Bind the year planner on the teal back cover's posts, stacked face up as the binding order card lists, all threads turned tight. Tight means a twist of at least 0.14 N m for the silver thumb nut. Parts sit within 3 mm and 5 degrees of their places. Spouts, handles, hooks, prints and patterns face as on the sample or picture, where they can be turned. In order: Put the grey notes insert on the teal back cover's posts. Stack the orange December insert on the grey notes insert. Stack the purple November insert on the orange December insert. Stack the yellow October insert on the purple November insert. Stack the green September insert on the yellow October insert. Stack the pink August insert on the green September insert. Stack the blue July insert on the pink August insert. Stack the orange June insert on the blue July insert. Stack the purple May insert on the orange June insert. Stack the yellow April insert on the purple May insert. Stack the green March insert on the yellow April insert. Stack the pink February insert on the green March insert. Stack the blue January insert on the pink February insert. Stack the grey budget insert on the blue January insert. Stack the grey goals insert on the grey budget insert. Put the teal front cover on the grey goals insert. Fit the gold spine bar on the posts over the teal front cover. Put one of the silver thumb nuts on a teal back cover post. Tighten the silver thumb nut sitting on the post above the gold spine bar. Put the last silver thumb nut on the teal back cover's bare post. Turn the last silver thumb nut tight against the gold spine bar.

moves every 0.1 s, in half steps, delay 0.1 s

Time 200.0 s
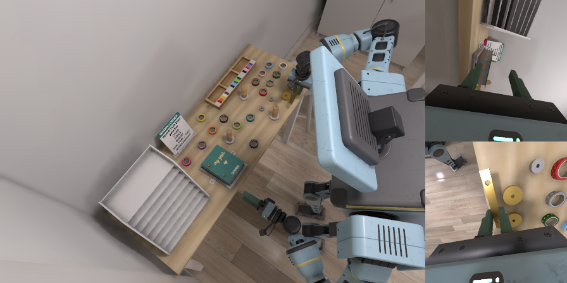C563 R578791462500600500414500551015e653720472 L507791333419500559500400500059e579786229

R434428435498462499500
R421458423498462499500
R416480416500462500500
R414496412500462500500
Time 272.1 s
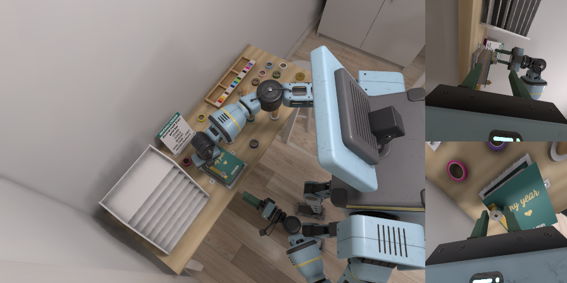C563 R470789367500600500581500558034e534722408 L507791333419500559500400499059e580786229

R500500500501388498500
R500500500500388500500
R500500500500388500500
R500500500501388498500
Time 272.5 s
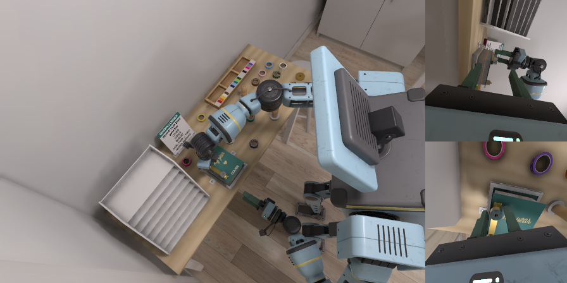C563 R470789367500600500511500599034e534723408 L507791333419500559500400499059e580786229

R500500500501388498500
R500500500498388499500
R500500500498386499500
R499500502500386500500
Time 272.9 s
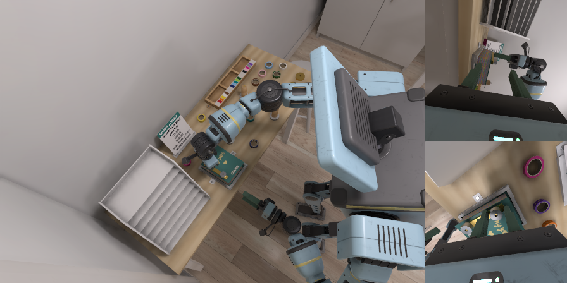C563 R470789367500600500434500575034e534723408 L507791333419500559500400499059e580786229

R500500500500388500500
R500500500501388498500
R500500500501388498500
R500500500500388500500
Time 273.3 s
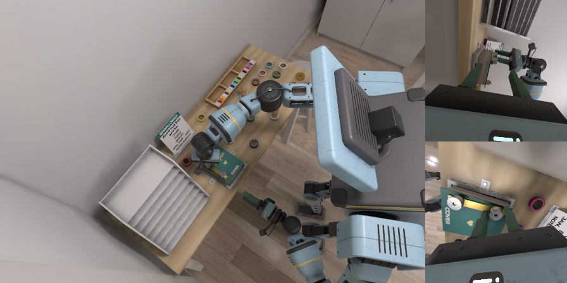C563 R470789367500600500400500501034e534724408 L507791333419500559500400499059e580786229

R500500500500388500500
R499500502500388500500
R500500500501388498500
R500500500501388498500
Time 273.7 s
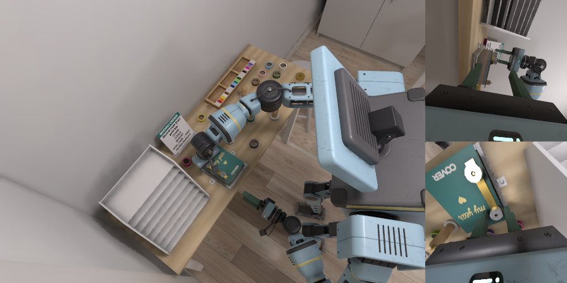C563 R470789367500600500432500427034e534724408 L507791333419500559500400499059e580786229

R500500500500386500500
R500500500500386500500
R500498500501396498500
R498498499501434498500
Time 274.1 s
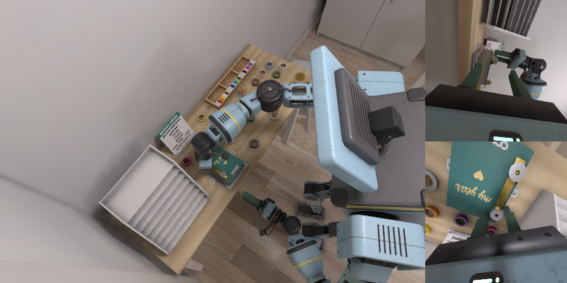C563 R470789367500600500499500400034e534724409 L507791333419500559500400499059e580786229

hold
hold
R501500498500500500480
hold
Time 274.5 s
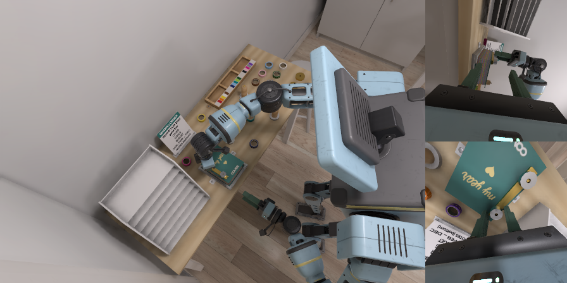C563 R470789367500600500527500404034e534724408 L507791333419500559500400499059e580786229

R500500500
hold
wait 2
R500500500500546500500
R500500500499592502500
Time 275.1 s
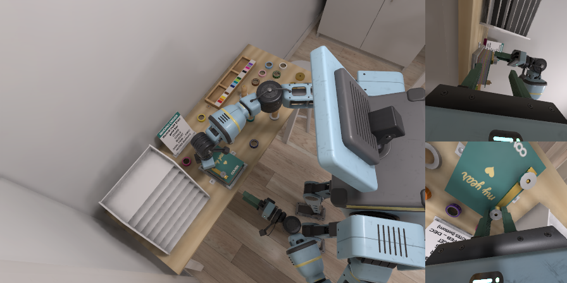C563 R470789367500600500528500404024e534724408 L507791333419500559500400499059e580786229

R500500500499612502500e500494503
R502500501499612502500
R500500500500612500500
R500502500500612500500
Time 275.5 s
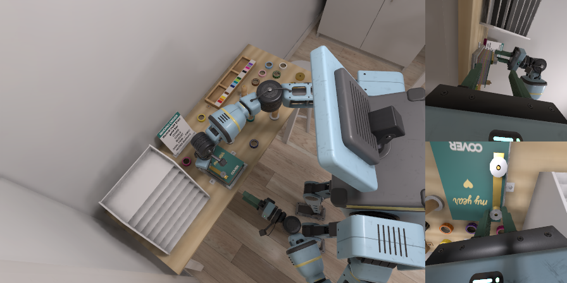C563 R470789367500600500455500411024e534723408 L506791333419500559500400499059e580786229

R500502500499614502500
R500502500499614502500
R500502500499612502500
R500502500500612500500
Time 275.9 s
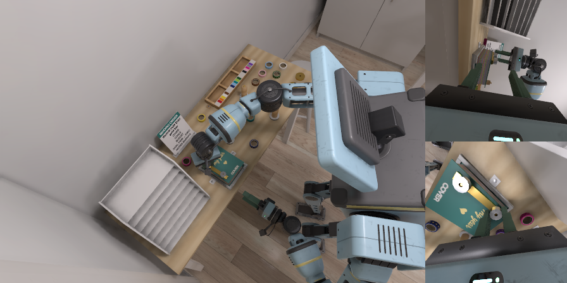C563 R470789367500600500403500474024e534723408 L507791333419500559500400499059e580786229

R500502500500612500500
R500502500500612503500
R500502500500612503500
R500502500500614500500e498492499
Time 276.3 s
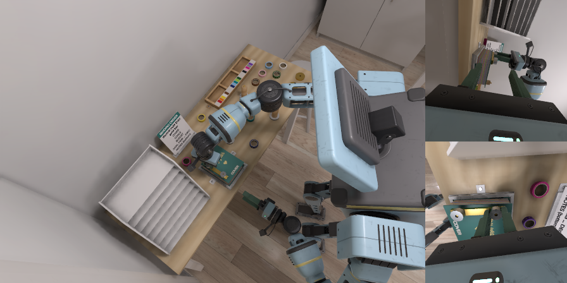C563 R470789367500600500416500554024e534724408 L507791333419500559500400499059e580786229

R500502500500614500500
R500502500502612501500
R500502500500612500500
R500502500500612500500
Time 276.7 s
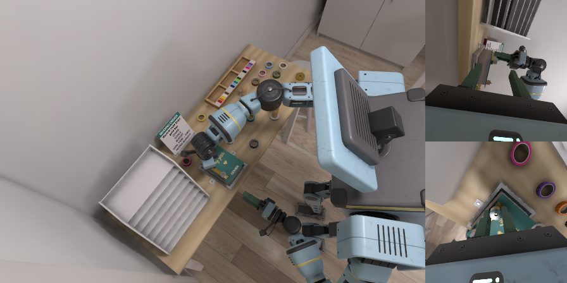C563 R470789367500600500483500599024e534722408 L507791333419500559500400499059e580786229

R499502502500614500500
R499502502500614500500
R499502502502612501500
R499502502502612501500
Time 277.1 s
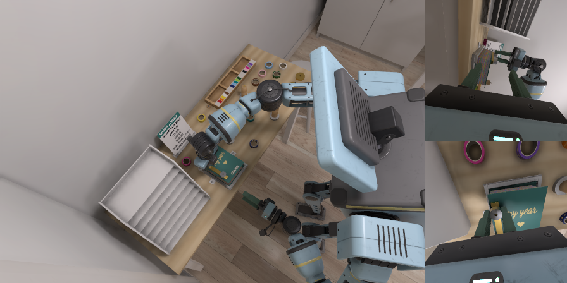C563 R470789367500600500562500578024e534722408 L507791333419500559500400499059e580786229

R499502502500614500500
R499502502499614502500
R499502502502612501500
R499502502500604500510
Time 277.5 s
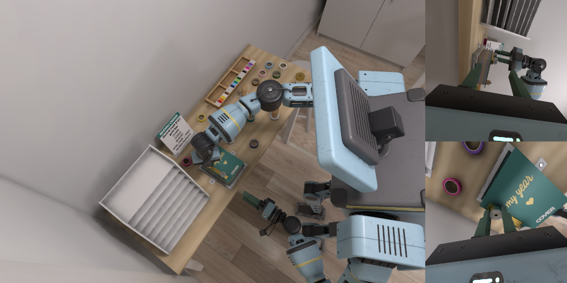C563 R470789367500600500600500506024e534722408 L507791333419500559500400499059e580786229

R499502502500566500500
R499502502500524500500
hold
hold
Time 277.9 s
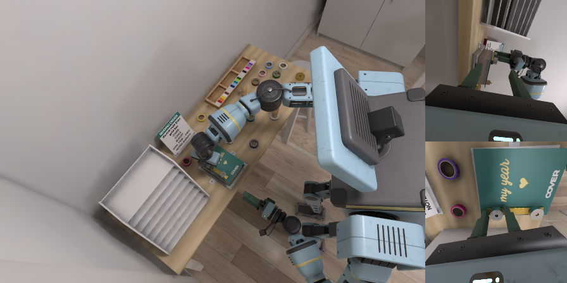C563 R470790367500600500591500457034e534722408 L507791333419500559500400499059e580786229

hold
R500498500500454500500
R501498498500408500500
R501500498500390500500
R500500500500388500500
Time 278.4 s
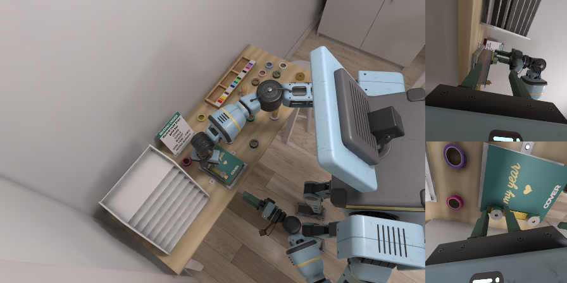C563 R470789367500600500599500489034e534722408 L507791333419500559500400499059e580786229

R500500500500388500500
R500500500500388500500
R500500500500386500500
R500500500501386498500
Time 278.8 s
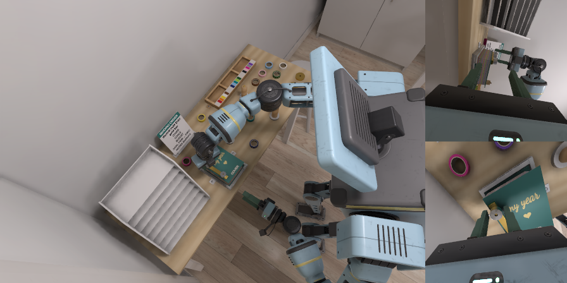C563 R470789367500600500575500566034e534723408 L507791333419500559500400499059e580786229

R502500501501388498500
R500500500500388500500
R500500500500388500500
R500500500500388500500
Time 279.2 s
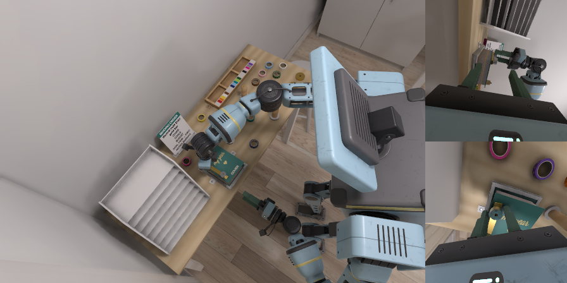C563 R470789367500600500501500600034e534723408 L507791333419500559500400499059e580786229

R500500500500388500500
R500500500500388500500
R500500500501388498500
R500500500501388498500
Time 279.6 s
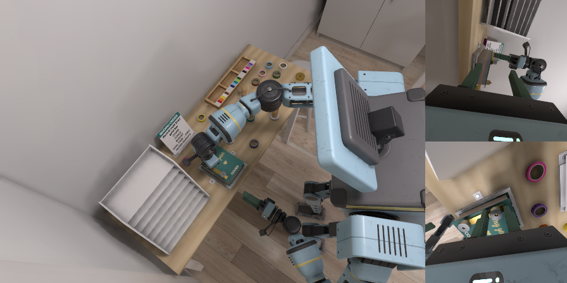C563 R470789367500600500427500568034e534724409 L507791333419500559500400499059e580786229

R500500500500386500500
R500500500500386500500
R499500502501388498500
R500500500501388498500
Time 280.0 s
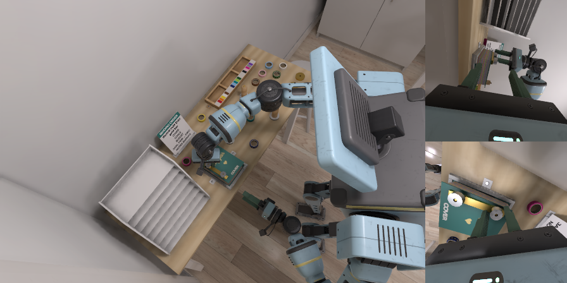C563 R470789367499600500400499491034e534724409 L507791333419500559500400499059e580786229

R500500500500388500500
R500500500498388499500
R500500500501388498500
R500500500501388498500
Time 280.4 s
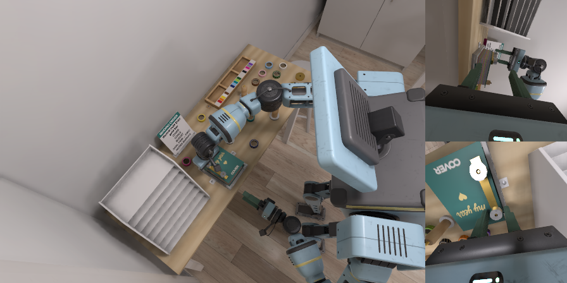C563 R470789367500600500440500420034e534724409 L507791333419500559500400499059e580786229

R498500499501386498500
R500500500500394500500
R501500498500434500500
R500500500500476500500
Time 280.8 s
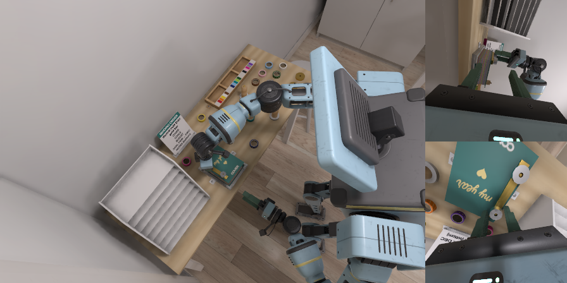C563 R470789367500600500517500402034e534724408 L507791333419500559500400499059e580786229

hold
R500500500500500500481
hold
hold
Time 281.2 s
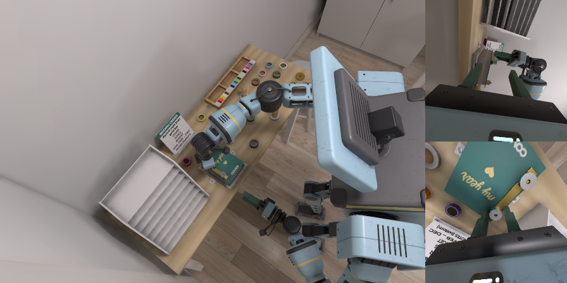C563 R470789367500600500528500404027e534724408 L507791333419500559500400499059e580786229

hold
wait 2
R500500500500546500500
R500500500500592500500e500492497
R500500500500610500500
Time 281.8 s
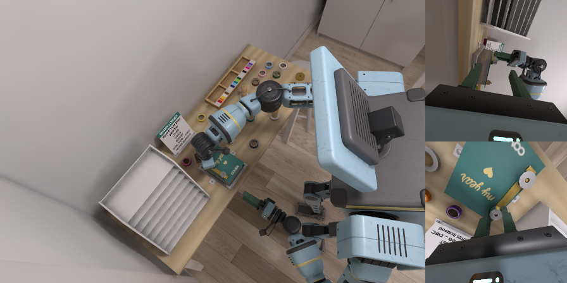C563 R470789367500600500515500401025e534724408 L507791333419500559500400499059e580786229

R500500500499610502500
R500500500499610502500
R500500500500610500500
R500500500500610500500
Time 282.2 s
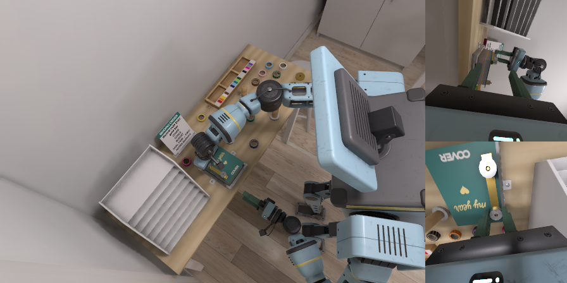C563 R470789367500600500439500421025e534723408 L507791333419500559500400499059e580786229

R500500500499610502500
R500500500499610502500
R500500500502610501500
R500500500502610501500
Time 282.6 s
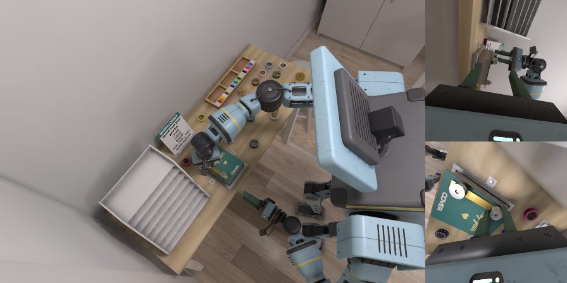C563 R470789367500600500400500491025e534723408 L507791333419500559500400499059e580786229

R501500498500612503500
R501500498500612503500
R500500500499610502500
R500500500499610502500
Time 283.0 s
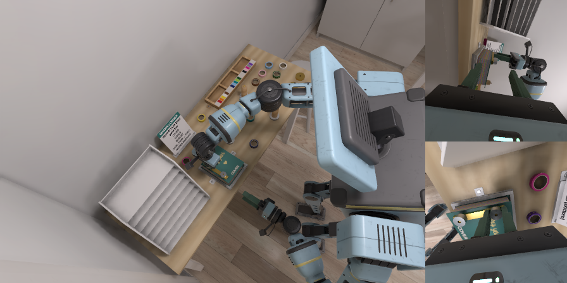C563 R470789367500600500426500567025e534723408 L506791333419500559500400499059e580786229

R500500500502610501500e500492497
R500500500500610500500
R500500500500610500500
R500500500502610501500
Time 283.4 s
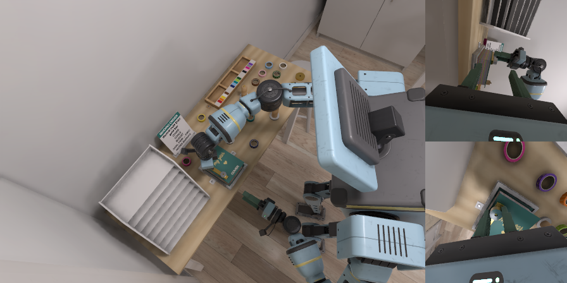C563 R470789367500600500498500600025e534723408 L507791333419500559500400499059e580786229

R500500500502604501500
R500500500500566500500
R500500500500524500500
hold
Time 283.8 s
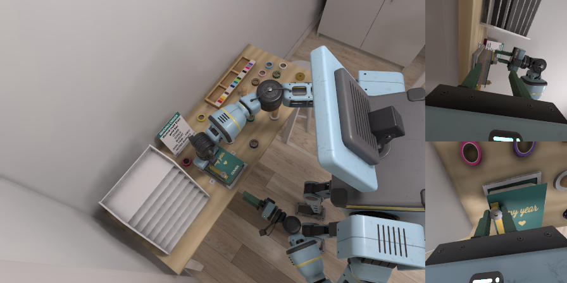C563 R470789367500600500561500579025e534722408 L507791333419500559500400499059e580786229

hold
R500500500500546500500
R500500500500586500500
R500500500500566500500
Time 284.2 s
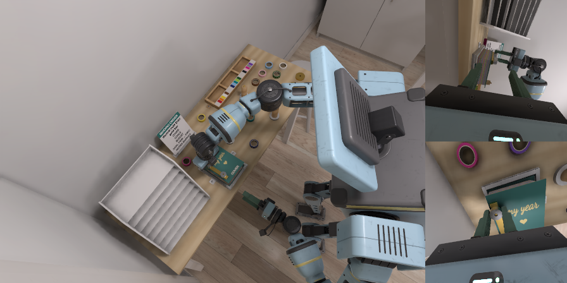C563 R470789367500600500572500570025e534722408 L507791333419500559500400499059e580786229

hold
hold
hold
R500500500500502500515
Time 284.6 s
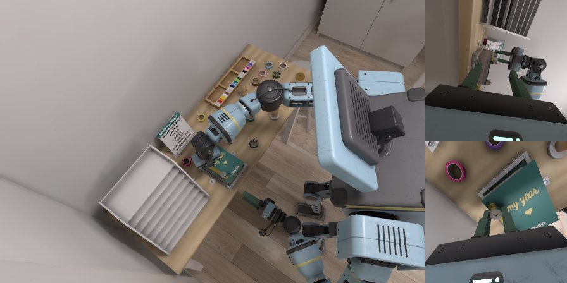C563 R470789367500600500588500547025e534722408 L507791333419500559500400499059e580786229

hold
hold
hold
R500494500
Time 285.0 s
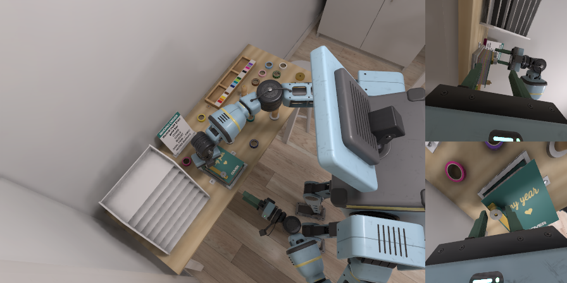C563 R470789367500600500589500546040e534722408 L507791333419500559500400499059e580786229

R500484500
R502466501
R506446502
R517430508500500500540
